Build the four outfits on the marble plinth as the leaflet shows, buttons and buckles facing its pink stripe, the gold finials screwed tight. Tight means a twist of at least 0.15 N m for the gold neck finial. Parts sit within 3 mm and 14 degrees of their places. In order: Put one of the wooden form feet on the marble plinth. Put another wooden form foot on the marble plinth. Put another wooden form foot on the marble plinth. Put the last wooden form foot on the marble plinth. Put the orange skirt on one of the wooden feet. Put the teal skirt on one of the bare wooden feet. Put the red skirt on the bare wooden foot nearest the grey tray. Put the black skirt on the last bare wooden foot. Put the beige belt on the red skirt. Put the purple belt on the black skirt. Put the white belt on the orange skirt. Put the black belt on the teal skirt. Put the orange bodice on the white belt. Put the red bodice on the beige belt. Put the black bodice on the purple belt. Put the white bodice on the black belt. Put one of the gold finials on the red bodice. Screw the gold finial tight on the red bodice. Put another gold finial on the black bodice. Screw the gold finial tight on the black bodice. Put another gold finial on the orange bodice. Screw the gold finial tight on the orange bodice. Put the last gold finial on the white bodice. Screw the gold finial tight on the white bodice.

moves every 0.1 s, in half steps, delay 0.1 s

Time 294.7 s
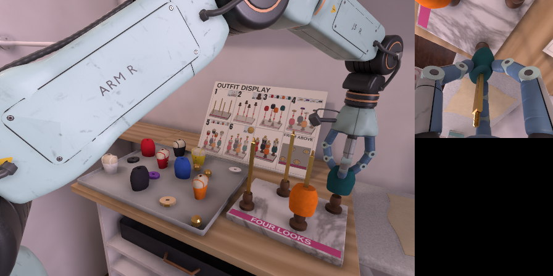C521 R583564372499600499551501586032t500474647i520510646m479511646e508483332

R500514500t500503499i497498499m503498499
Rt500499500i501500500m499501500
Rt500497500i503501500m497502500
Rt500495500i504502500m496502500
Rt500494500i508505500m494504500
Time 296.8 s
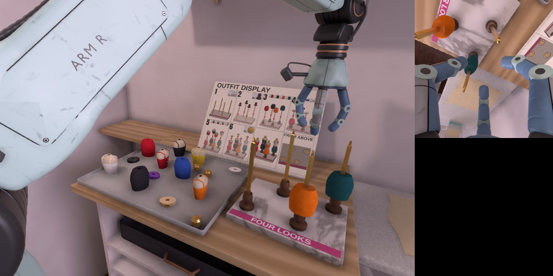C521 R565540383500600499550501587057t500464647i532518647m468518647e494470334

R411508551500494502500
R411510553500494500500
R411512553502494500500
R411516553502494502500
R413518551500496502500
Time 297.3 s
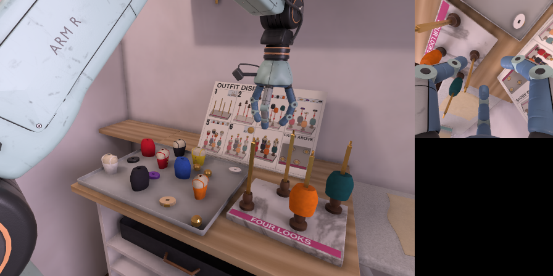C521 R540542398501600499545501589057t500464647i532518647m468518647e481464337

R413518551500496500500
R411518553502494500500
R409520553502494502500
R411522553500494502500
R413524553500494500500
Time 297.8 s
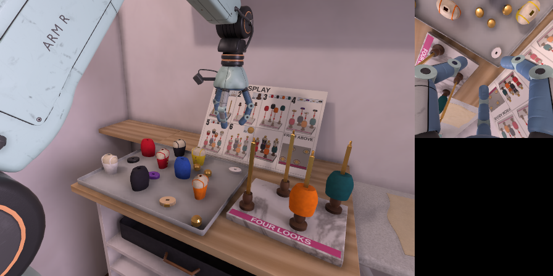C521 R516548413500600500541500591057t500464647i532518647m468518647e471463341

R413524553502494500500
R413524551502494502500
R413526551500494502500
R413528553500494500500
R413528553502494500500
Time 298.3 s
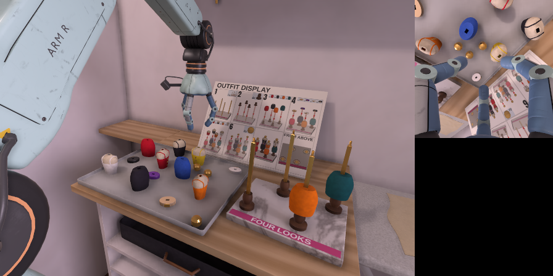C521 R491554427500600499535501594057t500464647i532518647m468518647e463466349

R415528551
R413528551502496500500
R413530551502494500500
R413532551
R417534549500496502500
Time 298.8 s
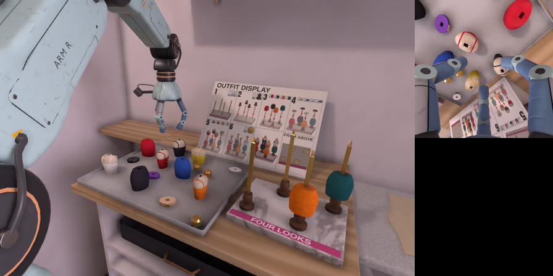C521 R467562441501600500531500595057t500464647i532518647m468518647e454473359

R425536546
R438534539
R461530524502500500500
R483526509
R496516502
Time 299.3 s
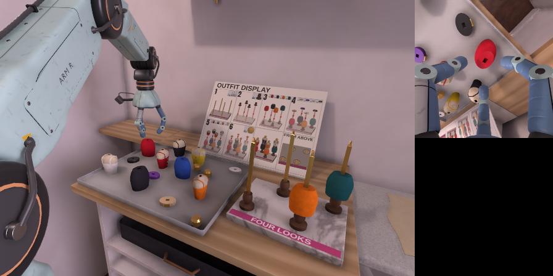C521 R449571452500600499529500596057t500464647i532518647m468518647e446485369

hold
hold
hold
R502516502
R502530502t500501500m501500500
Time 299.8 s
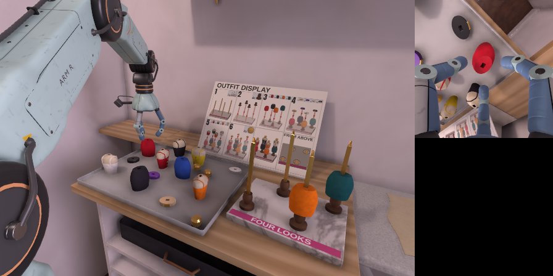C521 R448574453500600500529500596057t500464647i532519647m468518647e446485369

R500532500t500505499i495497499m506497499
R500524500t500503500i497498500m502499500
R500514500t500504499i495497499m505497499
Rt500499500i500500501m499500500
Rt500499500i501500500
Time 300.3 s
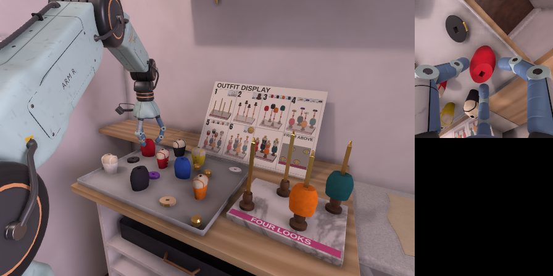C521 R449580453500600500529500596048t500468646i528516646m473516646e446488371

Rt500504500i497498500m504498500
Rt500504500m504498500
Rt500504500i496498500
Rt500504500i496498500m504498500
Rt500504500i496498500m504498500
Rt500504500i496498500m504498500
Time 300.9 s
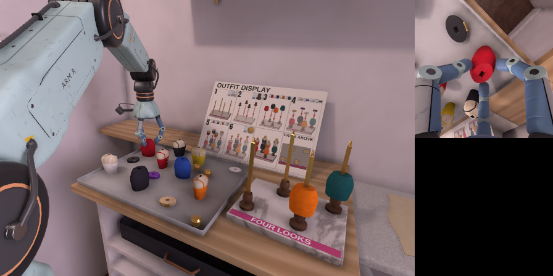C521 R449580453500600500529500596040t500472646i524514646m476514646e446488371

Rt500504500i496498500m504498500
Rt500499500i501500500m504498500
Rt500502499i496498498m503498498
Rt500507497i491494496m508495496
Rt500509497i490494496m508495496
hold
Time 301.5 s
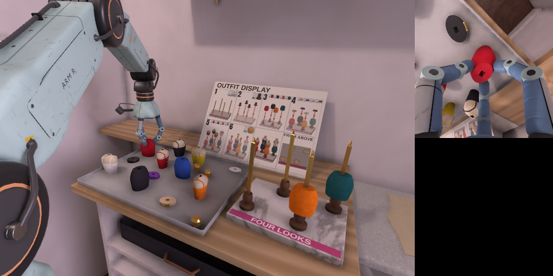C521 R449580453500600500529500596031t500475646i520512646m481512646e446488371

Ri492495497
hold
Rm507495497
R500498500
R502482498
R506462494
R523446477i493494497
R542438458500502500500
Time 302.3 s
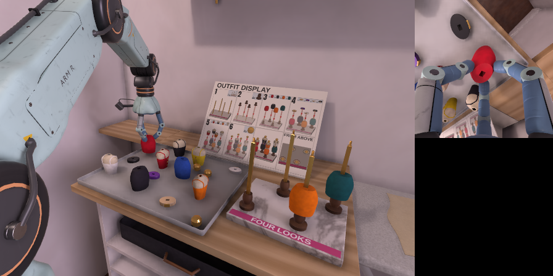C521 R450575452500600500529500596031t500476646i520512646m481512646e447486369

R555436443500504500500i492493496m507494496
R562442437500506500500
R566446436500508500500t500509497i491492496m508493496
R566448434498508500500t500510496i489492495m509493496
R566452434498508500500t500511496m510493496
